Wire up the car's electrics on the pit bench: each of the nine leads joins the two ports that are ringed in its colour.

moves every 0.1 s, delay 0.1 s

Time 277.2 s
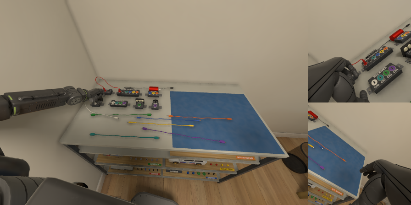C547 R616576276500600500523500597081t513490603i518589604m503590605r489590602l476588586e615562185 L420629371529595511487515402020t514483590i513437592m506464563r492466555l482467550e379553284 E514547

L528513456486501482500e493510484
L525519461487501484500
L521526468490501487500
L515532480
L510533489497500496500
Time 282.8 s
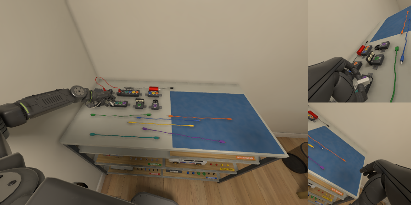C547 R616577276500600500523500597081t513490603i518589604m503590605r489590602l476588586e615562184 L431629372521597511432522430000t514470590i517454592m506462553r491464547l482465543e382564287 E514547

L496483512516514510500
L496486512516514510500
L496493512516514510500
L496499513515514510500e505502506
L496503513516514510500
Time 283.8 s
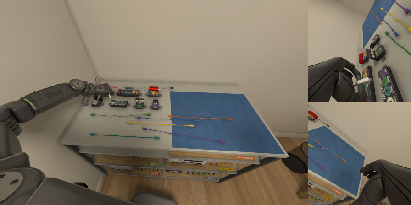C547 R616577276500600500523500597081t513490603i518589604m503590605r489590602l476588586e615562184 L427626384506587549405520477000t514470590i517454592m506462553r491464547l482465543e386569291 E514547

L495509513516514511500
L495509513516514511500
L495509513516514510500
L495510512516514510500
L496518510513511508500
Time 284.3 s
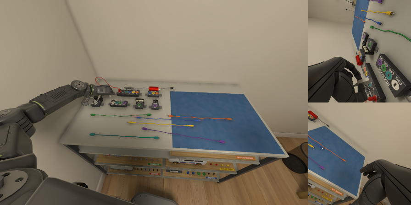C547 R616577276500600500523500597081t513490603i518589604m503590605r489590602l476588586e615562184 L425630391507573569400507503000t514470590i517454592m506462553r491464547l482465543e391575294 E514547

L497525507510508506500
L499529504
L499527501503502502500
L500519499
hold
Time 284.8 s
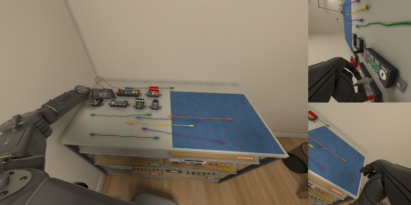C547 R615577276500600500523500597081t513490603i518589604m503590605r489590602l476588586e615562184 L424639394508567574401501511000t514470590i517454592m506462553r491464547l482465543e397583297 E514547

hold
hold
hold
hold
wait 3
L500504500499500494500
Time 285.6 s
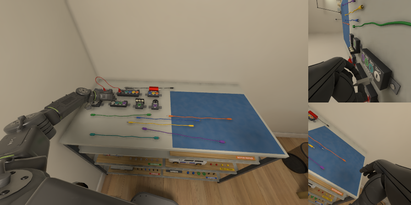C547 R615577276500600500523500597081t513490603i518589604m503590605r489590602l476588586e615562184 L424641394508566574401500511000t514470590i517454592m506462553r491464547l482465543e398583297 E514547

L500508500499500490500t500495498i500506497r500499499e517516506
L501510499499500490500i500505497e519518505
L500508498t500496498e512513502
Le506508500
L500502498i500505497r500500501l500500501
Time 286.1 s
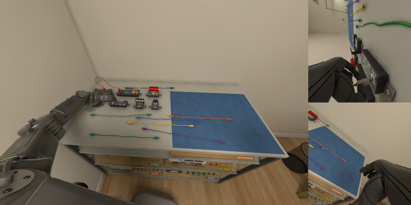C547 R615577276500600500523500597081t513490603i518589604m503590605r489590602l476588586e615562184 L424644394515566573401510511000t514471590i516454592m506462553r491464547l482465543e403588298 E514547

L502501498m500500501
L503501498t501496499r500501501
L504501499t501495498l501500500
L503501500t502494498i501506496
L501501501i501507496m500500499r500499499
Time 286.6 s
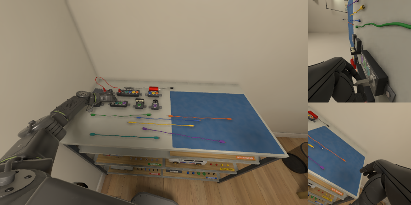C547 R616577276500600500523500597081t513490603i518589604m503590605r489590602l476588586e615562184 L425644394515566573401510511000t512471590i516454592m506462554r491465548l482465543e403589298 E514547

Lt503492497i502508495
L498501500i502509495
L497501498t502491496
L497501496i500508495
L498501494
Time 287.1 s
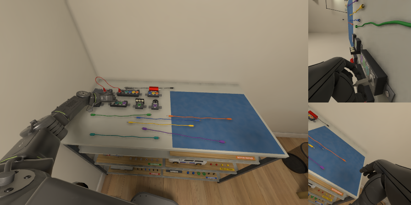C547 R615577276500600500523500597081t513490603i518589604m503590605r489590602l476588586e615562184 L425645394515566573401510511000t513471590i518455592m506462553r491464547l482465543e403589298 E514547

L499501493
L499500493
L498500494
L498500494
L499500494
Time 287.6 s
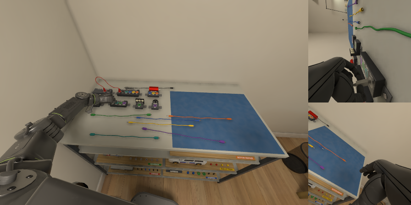C547 R615577276500600500523500597081t513490603i518589604m503590605r489590602l476588586e615562184 L424645391515566573401510511000t512470590i517455592m506462553r491464547l482465543e400589296 E514547

L499501494
hold
hold
hold
hold
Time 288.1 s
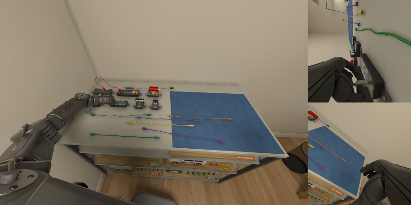C547 R615577276500600500523500597081t513490603i518589604m503590605r489590602l476588586e615562185 L424645390515566573401510511000t512470590i517455592m506462553r491464547l482465543e399590294 E514547

L499500499
hold
hold
hold
hold
hold
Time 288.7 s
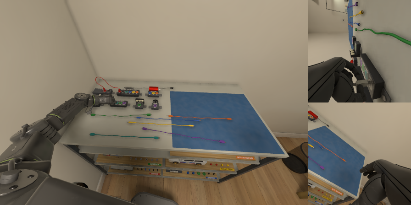C547 R615577276500600500523500597081t513490603i518589604m503590605r489590602l476588586e615562184 L424645390515566573401510511000t512470590i517455592m506462553r491464547l482465543e399590294 E514547

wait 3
L500495499500500505500
L501491500501500510500
L500490504501500510500t503492497
L499493508t502495498i499505497
L499496508i499504498
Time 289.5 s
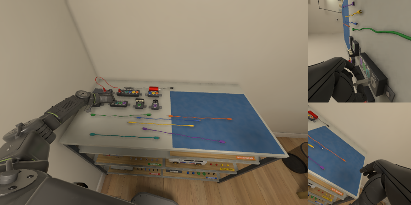C547 R616577276500600500523500597081t513490603i518589604m503590605r489590602l476588586e615562184 L424642391508567574401501511000t513471590i517455592m506462553r491464547l482465543e397587294 E514547

Lm500500501r500501501
Lt502495498l500500501
hold
hold
hold
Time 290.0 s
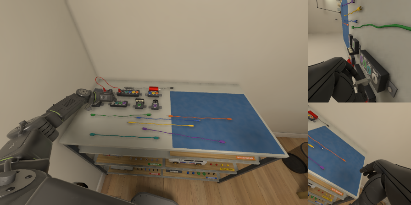C547 R615577276500600500523500597081t513490603i518589604m503590605r489590602l476588586e615562184 L424642393508567574401500511000t514471591i516454592m506462554r492465548l482465544e398587295 E514547

L500503502499500495500
L501507504499500490500
L502508503499500490500
L502506500
L501504498
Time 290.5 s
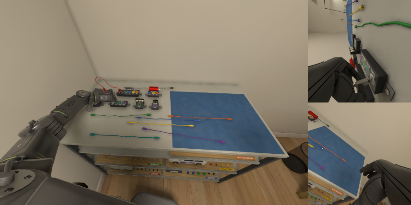C547 R615577276500600500523500597081t513490603i518589604m503590605r489590602l476588586e615562184 L425645394515567573401510511000t514471590i516454592m506462554r492465548l482465544e403589298 E514547

hold
L501502498i501506497
L502502499t501493497r500500499l500500499
L503502500t502493497i502507496m500500499
L503501500t502492496i502508495r500499499
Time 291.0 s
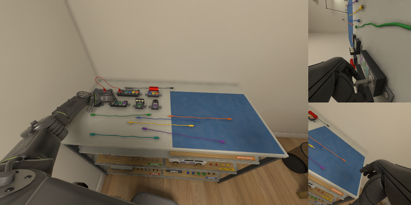C547 R615577276500600500523500597081t513490603i518589604m503590605r489590602l476588586e615562185 L425645394515567573401510511000t513471590i516454592m506462554r492465548l482465543e404590298 E514547

L501501500t502491496i501509495
L499501500
L497501500
L497502499t503491496i496506496
L497502496i496506496r500500499
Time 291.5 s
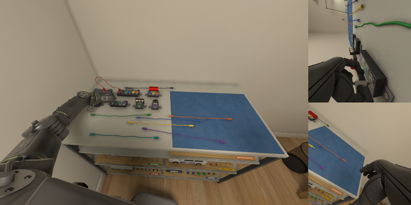C547 R615577276500600500523500597081t513490603i518589604m503590605r489590602l476588586e615562184 L425645394515567573401510511000t512470590i521456592m506462553r492464547l482465543e404590299 E514547

L498501494
L498501493i498508495
L498501493
L499501494
L499501494
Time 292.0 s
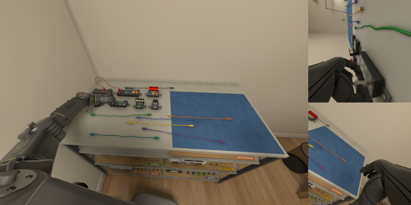C547 R615577276500600500523500597081t513490603i518589604m503590605r489590602l476588586e615562184 L425646392515567573401510511000t511470590i519456592m506462553r492464547l481465543e402590296 E514547

L499501494
L499501494
hold
hold
L500500498
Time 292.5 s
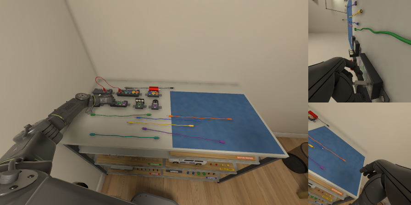C547 R615577276500600500523500597081t513490603i518589604m503590605r489590602l476588586e615562184 L425646390515567573401510511000t511470590i519456592m506462553r492464547l481465543e400590294 E514547

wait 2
Lt505484491i499513490m500500501r500500501
Lt507477485i501519484
L499501498500500497500t507476483i502521481
L499502499499500494500t507476483i504522480
L500502500499500494500t508475483i505523479m500500499
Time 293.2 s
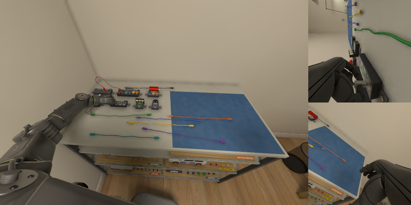C547 R616577276500600500523500597081t513490603i518589604m503590605r489590602l476588586e615562185 L424646390517566573401513511000t510470590i516455593m506462553r492464547l481465543e401591295 E514547

L500501501r500500499
L501502502t508475482
L501502503
L501502503
L501503503
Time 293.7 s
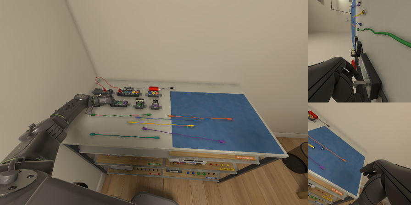C547 R616577276500600500523500597081t513490603i518589604m503590605r489590602l476588586e615562185 L424646391519566572402516511000t510470590i516455593m506462552r492464547l481465543e403591297 E514547

hold
hold
hold
L500504501499500497500
L499504501497500494500
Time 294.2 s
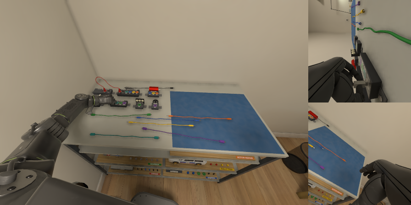C547 R616577276500600500523500597081t513490603i518589604m503590605r489590602l476588586e615562185 L424646392519566572402516510000t510470590i516455593m506462552r492464547l481465543e404591298 E514547

L499506501497500494500t508476483
L499507501
L500507500
hold
L500504499
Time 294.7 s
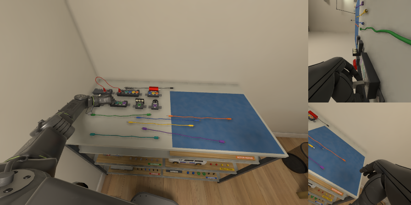C547 R616577276500600500523500597081t513490603i518589604m503590605r489590602l476588586e615562185 L424647392523567571403522510000t509469590i516455593m506462552r492464547l481465543e408591301 E514547

Lt509477484i506522480
hold
hold
L499505498501500503500t510475481i507524477
L499507497501500506500t510474480
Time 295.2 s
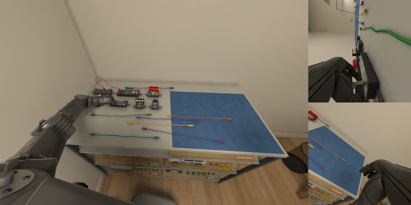C547 R615577276500600500523500597081t513490603i518589604m503590605r489590602l476588586e615562185 L424648392522567571403522510000t509469590i515454593m506462552r492464547l481465543e408591301 E514547

L499507497501500506500i507525476
Lt510474481
hold
hold
L500505498500500504500
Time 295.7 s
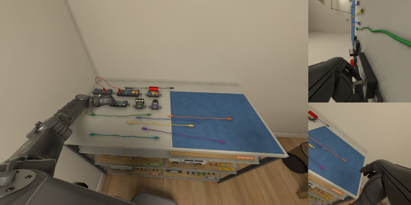C547 R615577276500600500523500597081t513490603i518589604m503590605r489590602l476588586e615562185 L424648392519567572402516510000t508468590i515454594m506462552r492464547l481465543e406592299 E514547

L500506498499500506500
L500506498499500506500
L499506498
hold
hold
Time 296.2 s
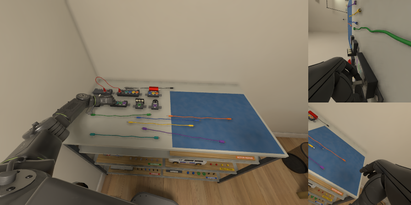C547 R615577276500600500523500597081t513490603i518589604m503590605r489590602l476588586e615562185 L424648392515569571401511510000t508468590i515454594m506462552r492464547l481465543e404591298 E514547

L499500498501501504500
L500495498503501508500
L499491498504501509500
L499488498504500507500
L498489498502500504500i507526474
